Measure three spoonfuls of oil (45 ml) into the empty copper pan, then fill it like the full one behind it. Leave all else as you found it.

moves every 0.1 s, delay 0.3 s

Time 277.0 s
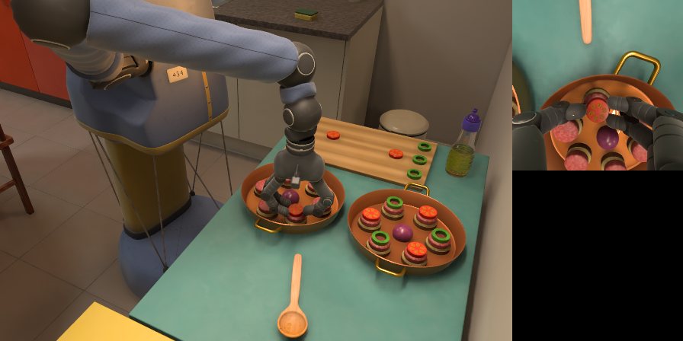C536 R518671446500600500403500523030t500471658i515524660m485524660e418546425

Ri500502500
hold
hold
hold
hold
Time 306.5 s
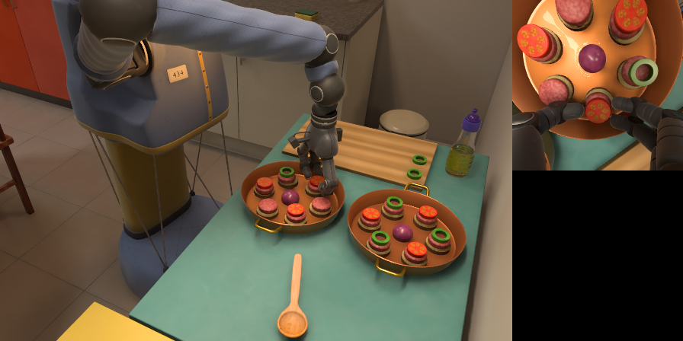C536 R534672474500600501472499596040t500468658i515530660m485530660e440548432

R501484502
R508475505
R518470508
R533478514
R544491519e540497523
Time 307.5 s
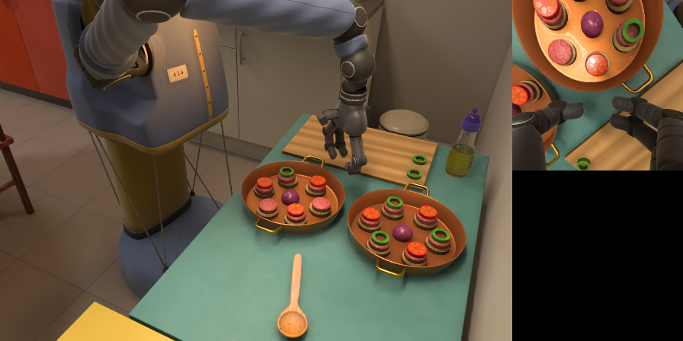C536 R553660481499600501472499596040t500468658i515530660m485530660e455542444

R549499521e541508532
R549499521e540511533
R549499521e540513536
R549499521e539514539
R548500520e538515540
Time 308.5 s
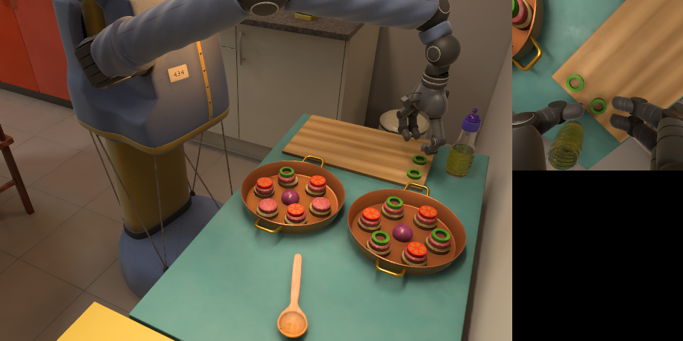C536 R606662503499600501472499596040t500468658i515530660m485530660e499551482

hold
hold
R500499501
hold
hold
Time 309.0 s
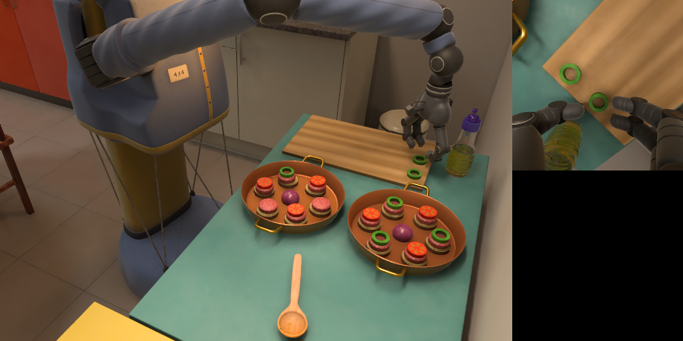C536 R609668504500600500472500596040t500468658i515530660m485530660e502556483

R500504501t500499500i500501500m500501500
R500510501
R500515501
R500517501
R500513502
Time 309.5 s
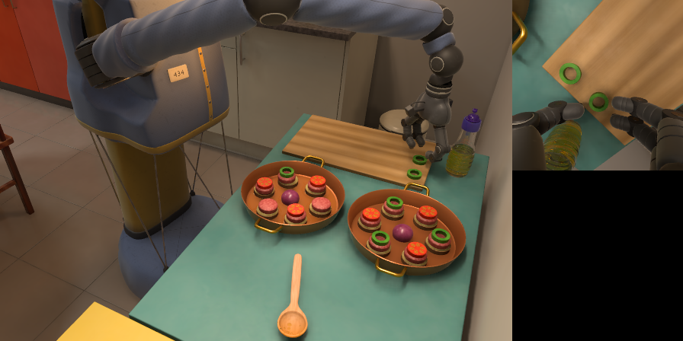C536 R609669504500600500472500596040t500468658i515530660m485531660e503556483

R500507502
R499503501
hold
Rt500500501
R500500501i500501501
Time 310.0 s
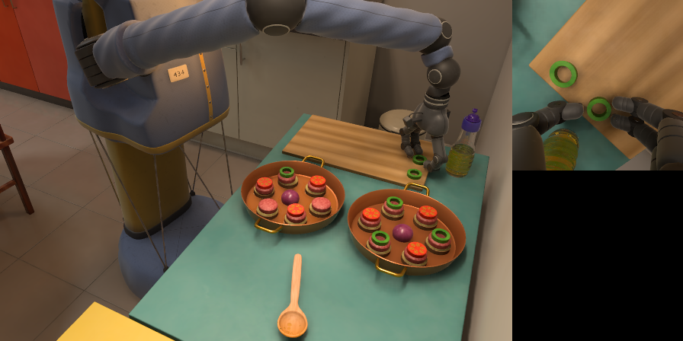C536 R610676504500600500472500596042t500467658i515531660m485531660e504561482

Rt500505501i500497501m500496501
Rt500505500i500496500
Rt500505500i500495500m500495500
Rt500503500i500495500m500495500
Ri500495500m500495500
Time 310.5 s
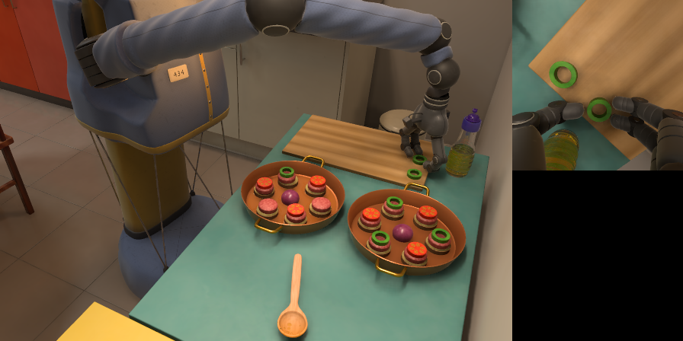C536 R610676504500600500472500596040t500468659i515531660m485531660e504561481

Rt500497500i500495500m500500501
Rt500499500i500500499m500499500
Rt500501499i500500499m500499499
hold
Rt500503499i500498500m500498500
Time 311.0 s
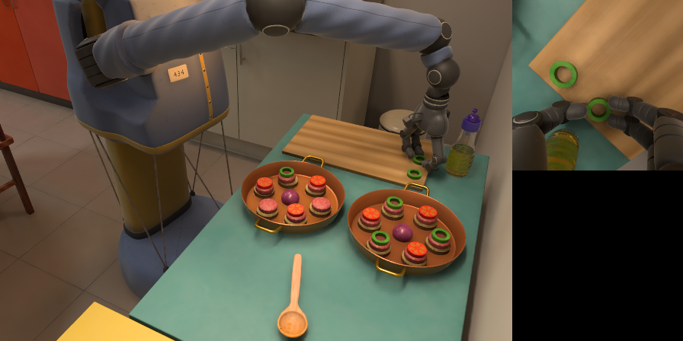C536 R610676504500600500472500596030t500472659i515524660m485525660e504561481

hold
hold
R499494501i500498500
R499486501m500498500
R499473501500501500500
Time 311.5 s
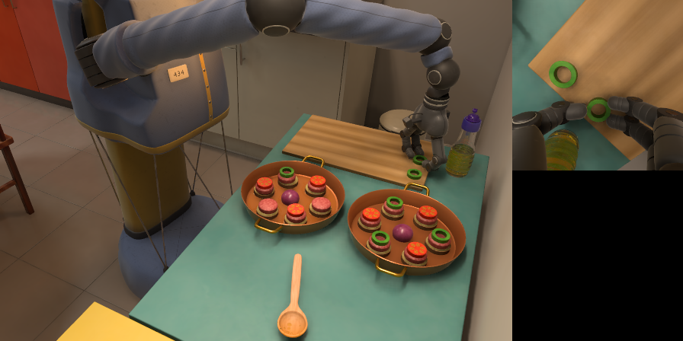C536 R610676504500600500472500596029t500473658i515524660m485524660e504561481

R497464500500503500500e494482507
R487463493500505500500
R474469484500507500500
R464482477500508500500
R459494473500507501500t500503500i500497499m500498499
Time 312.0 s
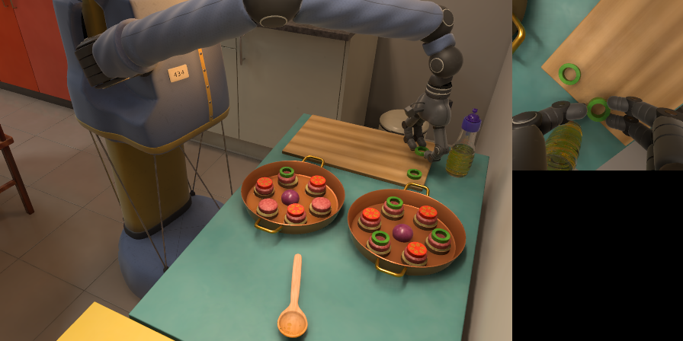C536 R609666504500600501474500597029t500473658i515523660m485524660e502555483

R457499473500507501500e468495463
R457499473500508501500e466495464
R457499473500508501500e465498465
R457499473500507501500e465500467
R457499473500507501500e464500469
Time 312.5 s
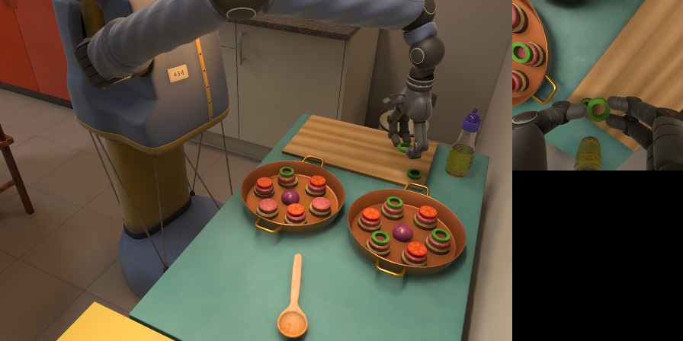C536 R590658491501600500487500599028t500473659i515523660m485523660e485547465

R458498473500507501500e463500470
R458499474500507501500e463501471
R457499474500508501500e462502473
R457499473500508501500e461502475
R458498473500507501500e460503477
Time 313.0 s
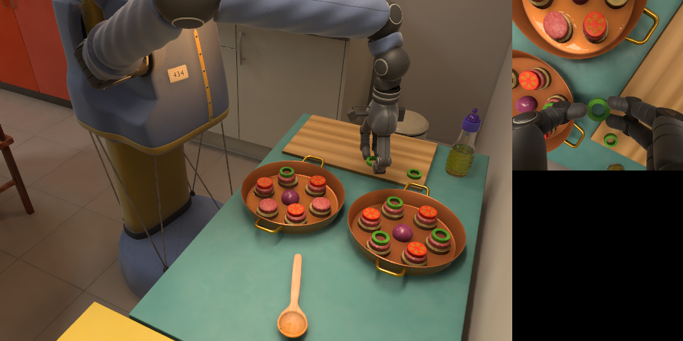C536 R567658476501600500502500600028t500473659i515523660m485523660e463546446

R458499474500507501500e460504478
R461503476500507501500e463506480
R472512482500506501500
R483521490500505501500
R493523497499503501500
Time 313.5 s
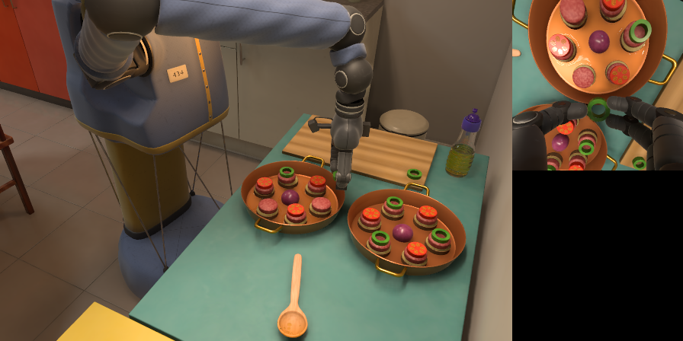C536 R543659461501600500516499599028t500473659i515523660m485523660e440546432

R498519501499502500500
R500513501
R500510501500500500500
R500505501
R500501501
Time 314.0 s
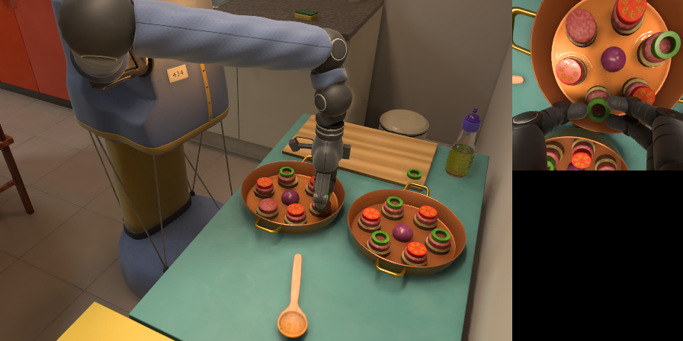C536 R534669455500600500524500597028t500473659i515523660m485523660e433552426

hold
hold
Ri500498499m500499500
Rt500501500i500499500
Rt500499500i500501500m500501500
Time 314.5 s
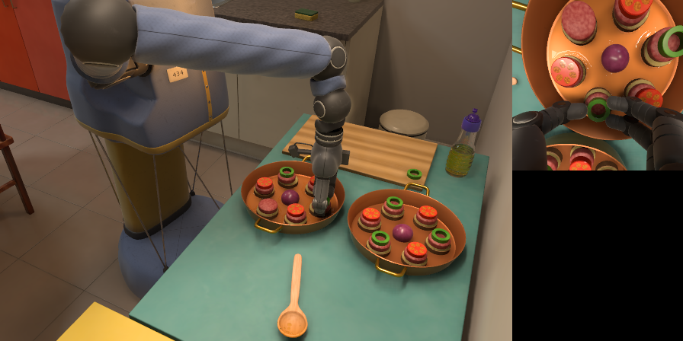C536 R534672455500600500524500597028t500473659i515523660m485523660e434554425

Rt500498500i500502500m500502500
Rt500496500i500504500m500504500
Rt500496500i500504500m500504500
Rm500504500
Rt500499500i500503501
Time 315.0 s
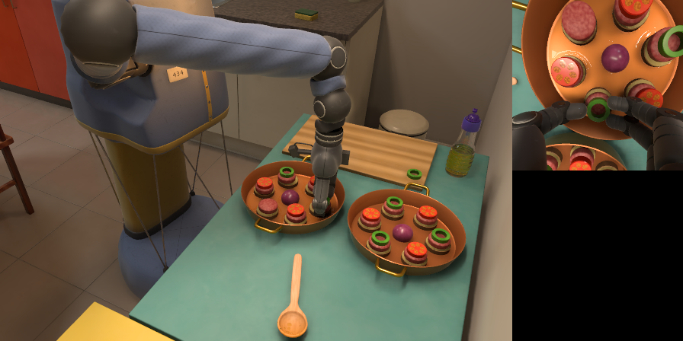C536 R534672455500600500524500597030t500472659i515524660m485524660e434554425

Ri500503501m500501500
Rt500501500
hold
hold
R500492501
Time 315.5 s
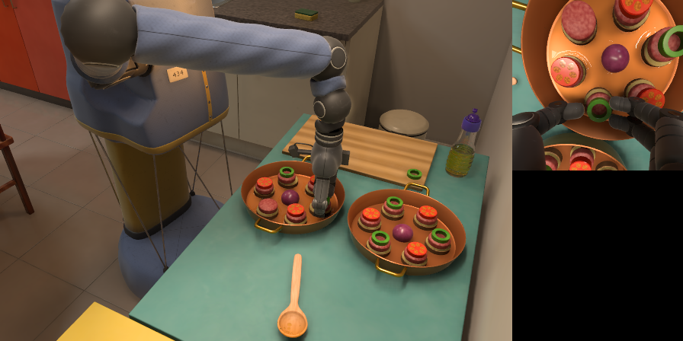C536 R534672455500600500524500597037t500468659i515527659m485529660e434554425

R501485502e498492504
R505476504500497500500e502487508
R513472508500493500500e509486511
R527478515500491500500e524489516
R539490521500491500500e539495520
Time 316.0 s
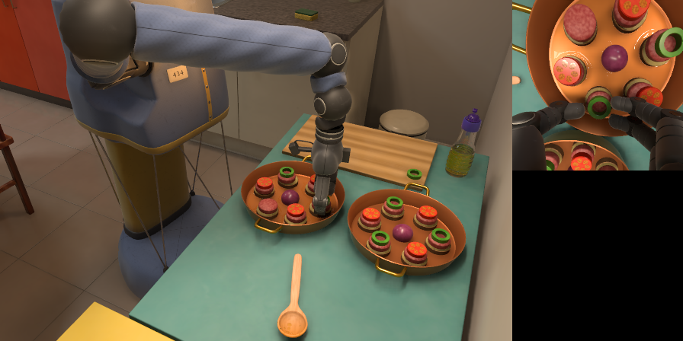C536 R535669455500600500524500597037t500469659i515529660m485529660e433552426

R545497524500491500500e545499522
R546498524500491500500
R545498523499491500500
R544498524499491499500
R544499524500491499500e540503527
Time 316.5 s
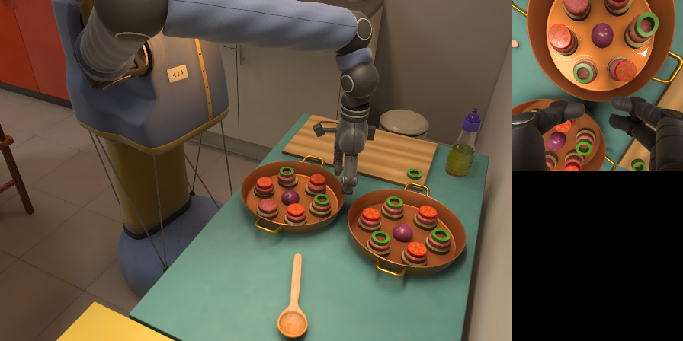C536 R551661463500600501509499600037t500469659i515529660m485529660e448547436

R544499523500491499500
R545499523500491499500
R545499524500491499500
R544499524499492499500
R542501522499492499500e537508536
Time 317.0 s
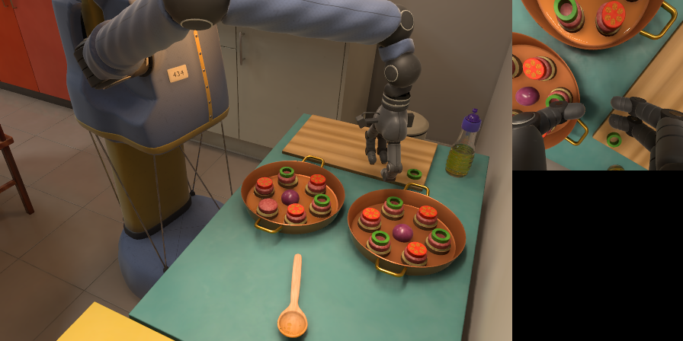C536 R575660475499600501491499600037t500469659i515529660m485529660e471547452

R532509517500492499500e529510528
R521516512500493499500e520514515
R509516505
R502512501
R499506501
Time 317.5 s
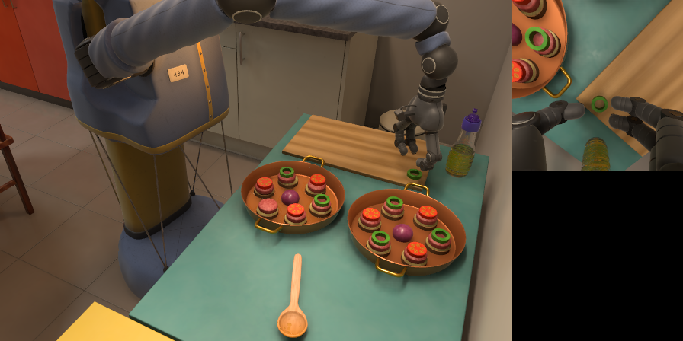C536 R598662486499600501475499597037t500469659i515529660m485529660e491551470

hold
hold
hold
R500499501
hold
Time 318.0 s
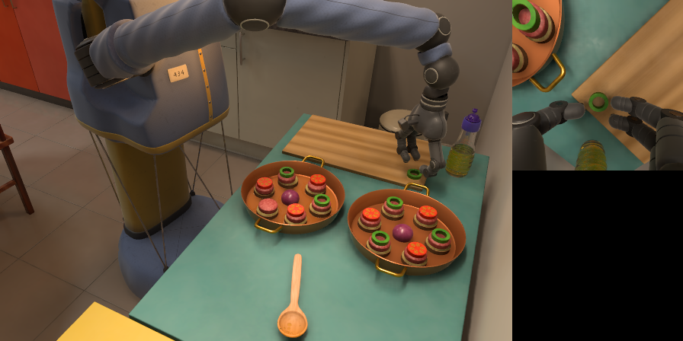C536 R601668488500600500472500596037t500469659i515529660m485529660e494554471

R500500501t500498500i500503500m500503500
R500504501
R499509501i500502500
R499514501
R499516501
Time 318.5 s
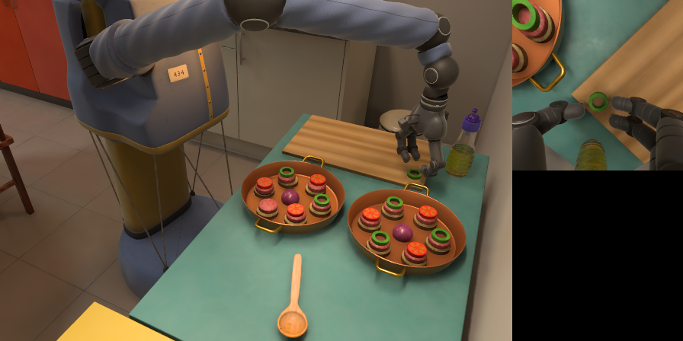C536 R601668488500600500472500596038t500469659i515529660m485529660e494555471

R500513502
R500508501
R500503501
hold
hold
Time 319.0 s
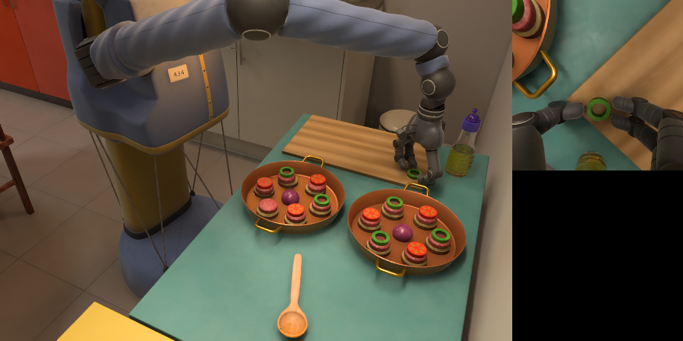C536 R601676488500600500472499596042t500468659i515531660m485531660e495559469

Rt500506500i500495500m500496500
hold
Rm500496500
Ri500496501m500496501
Rt500502501i500496501m500496501
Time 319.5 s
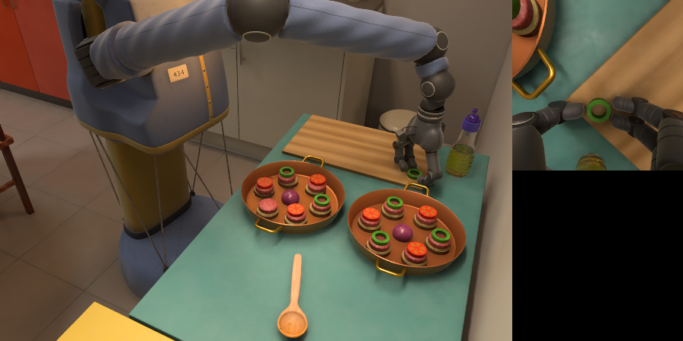C536 R601676488500600500472500596040t500469658i515530660m485531659e495559469

Rt500497501i500496501m500499501
Rt500499500i500500499
Rt500501499i500499499m500499499
hold
Rt500503499m500498500
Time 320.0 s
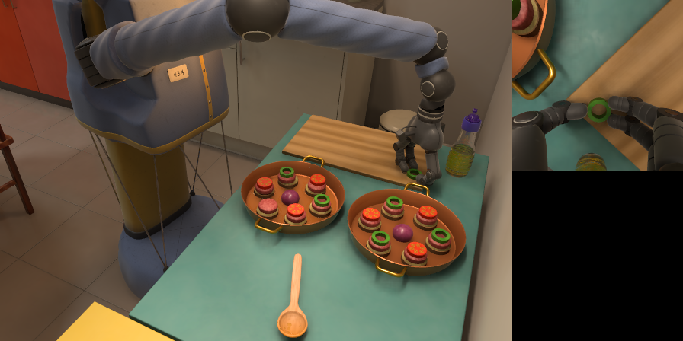C536 R601676488500600500472500596030t500473659i515524660m485526660e495559469

Ri500498500m500498500
hold
hold
R500494501
R499486501
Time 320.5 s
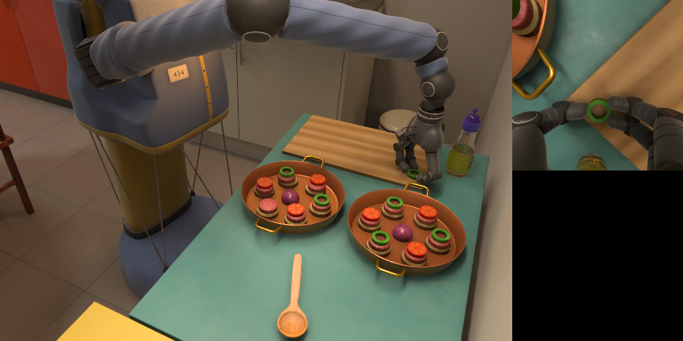C536 R601676488500600500472500596029t500473658i515524659m485525660e495559469

R499472501
R496462500
R483463496e484477498
R469471491
R458483487t500502500
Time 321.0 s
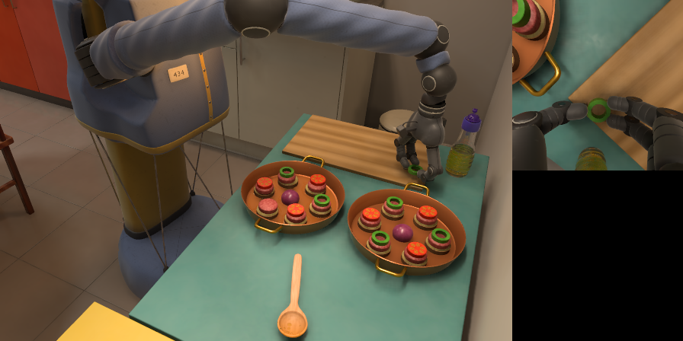C536 R601671487500600500472500596029t500473658i515524660m485525660e494556469

R453494485
R451499484
R451499484i500498499m500497499e461493470
R451499485t500503499
R451499485
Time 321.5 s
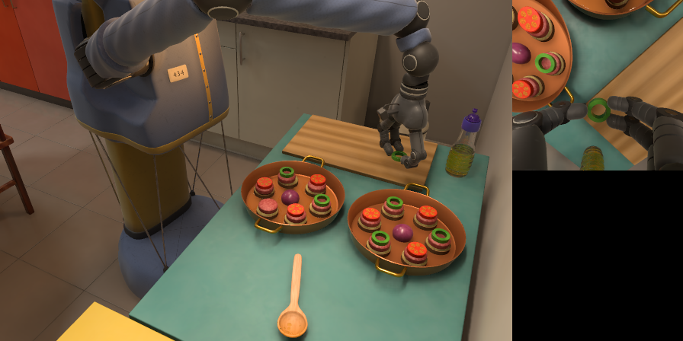C536 R583658482501600500472500596029t500473658i515524660m485525660e477546458

R450499484500499501500
R451499484e458498476
R451499485e458497479
R451499485e457499480
R451499484e456502480
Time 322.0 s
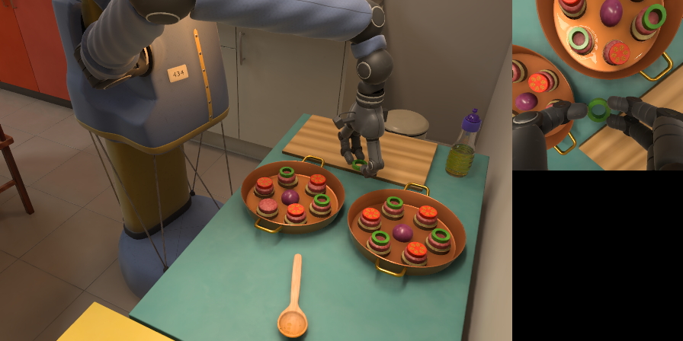C536 R556658472501600500472500596028t500474658i515523660m485524660e454542442

R451498484e455503481
R451499485e454503483
R451499485e454504485
R451499485e453506486
R454501485e455508487
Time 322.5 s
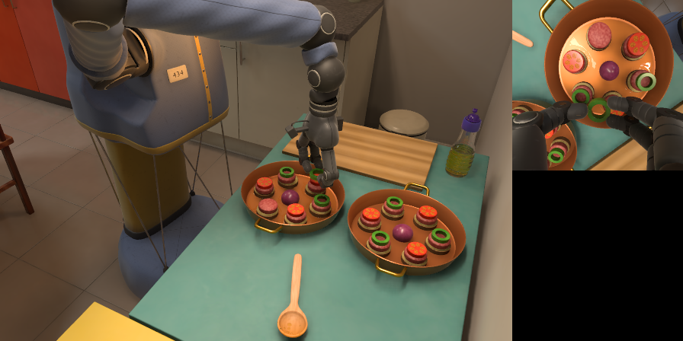C536 R529658463501600500472500596028t500474658i515523660m485524660e428541431

R465511489e469512488
R478520493e485515490
R491523498e498514492
R498519501
R500514502
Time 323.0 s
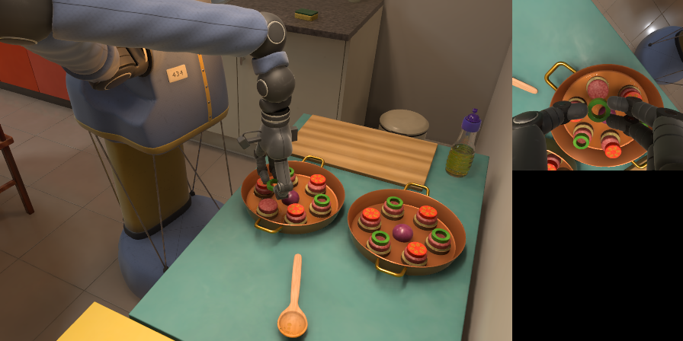C536 R504661455501600501472500596028t500474658i515523660m485524660e404545423

R500510501
R499505501
hold
R500499501
hold
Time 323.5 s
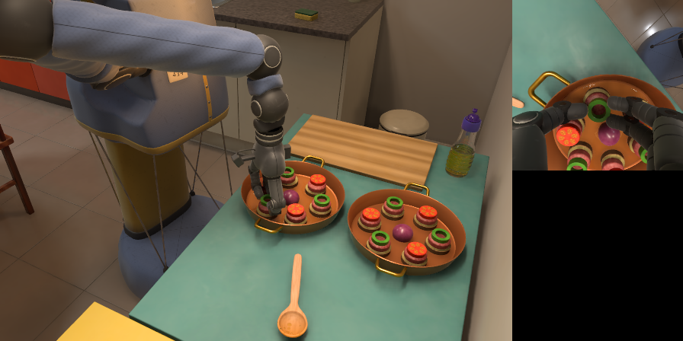C536 R502671454500600501472499596028t500474658i515523660m485524660e404550421

hold
hold
Rt500501500i500499500m500499500
Rt500499500i500499500m500499500
Rt500498500i500502500m500502500
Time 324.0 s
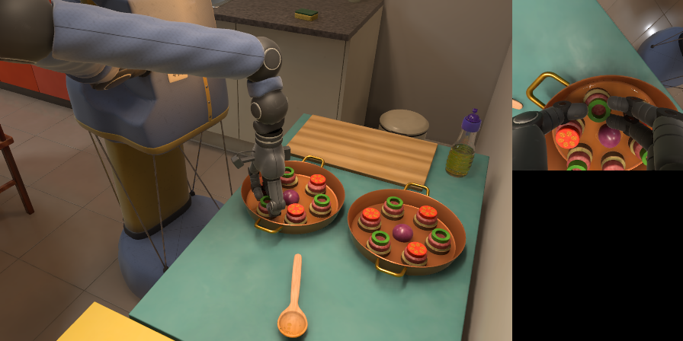C536 R502671454500600501472499596028t500474658i515523660m485524660e404550420

Rt500497500i500503500m500503500
Rt500496500i500505500m500504500
Rt500497500m500503500
hold
Rm500501500
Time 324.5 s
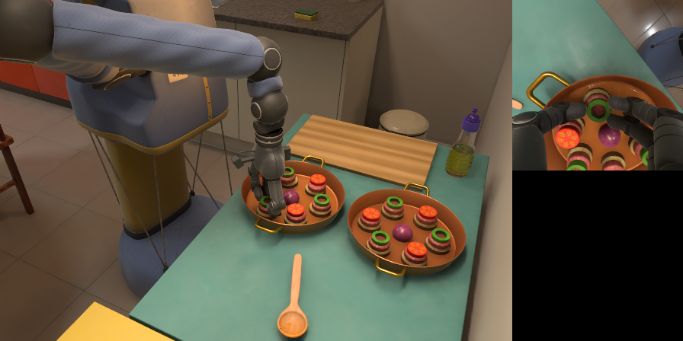C536 R502671454500600500472500596031t500472659i515525660m485526660e404550420

Ri500501500m500501500
hold
hold
hold
R500492501
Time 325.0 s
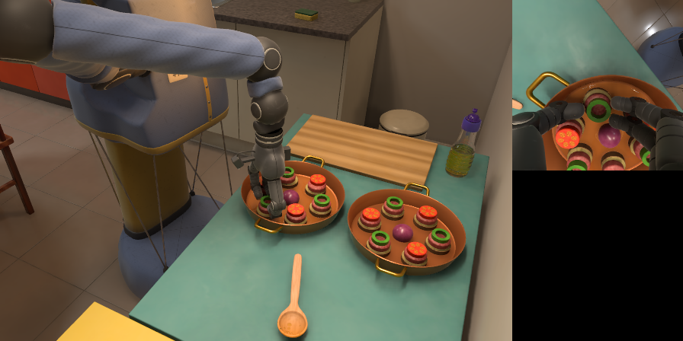C536 R502671454500600501472499596038t500469658i515529660m485529660e404550420

R500483502
R501469504e493486507
R503459507e493480511
R509455517e502478513
R515459528e513477515
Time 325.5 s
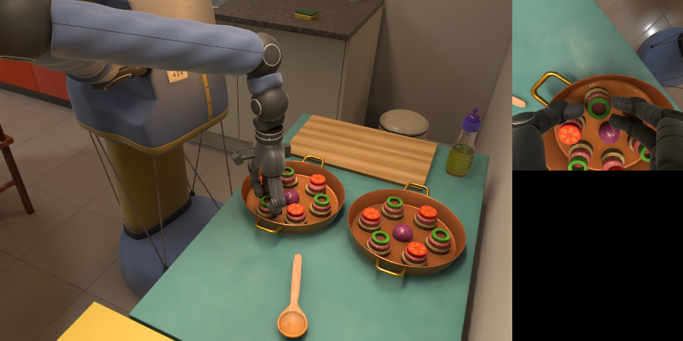C536 R502668454500600500472500596038t500469659i515529660m485529660e403549421

R520465536e522478517
R522471541e526481517
R522475540e526484517
R519477536e523486516
R514483527e516491511
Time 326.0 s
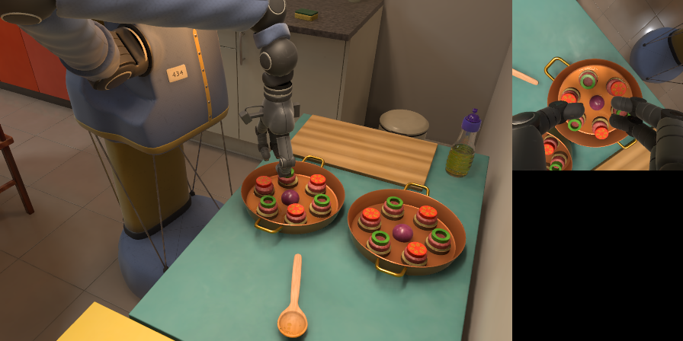C536 R508647465500600500472500596038t500469659i515529660m485529660e407536429

R509489517
R504495508
hold
hold
hold
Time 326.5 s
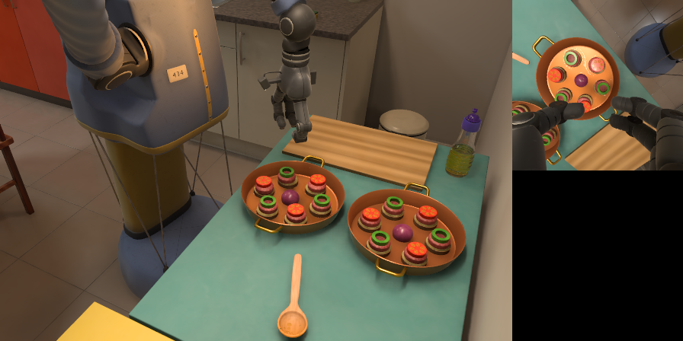C536 R517637481500600500472500596038t500469659i515529660m485529660e418528438

hold
hold
hold
hold
hold
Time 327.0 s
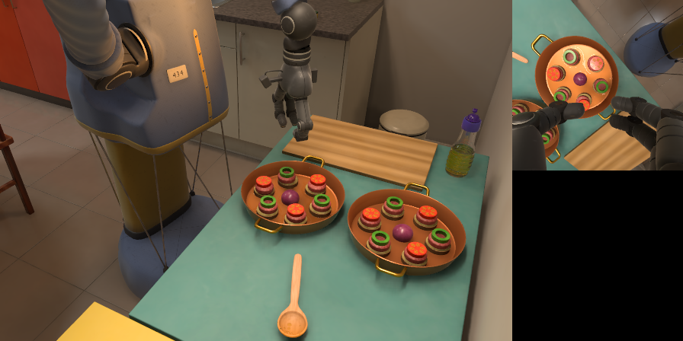C536 R517637481500600500472500596038t500469659i515529660m485529660e419528438

hold
hold
hold
hold
hold
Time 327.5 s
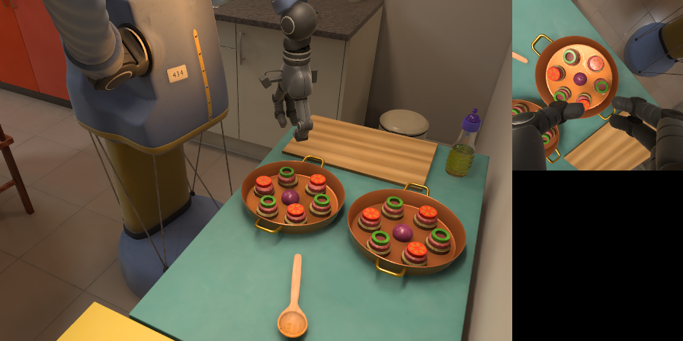C536 R517637481500600501472499596038t500469659i515529660m485529660e419528438

hold
hold
hold
hold
hold
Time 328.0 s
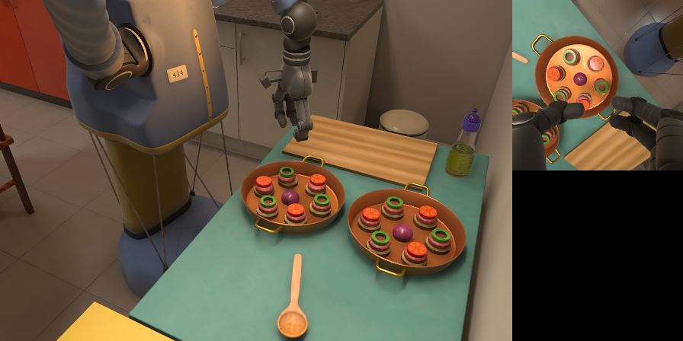C536 R517637481500600501472499596038t500469659i515529660m485529660e419528438

done
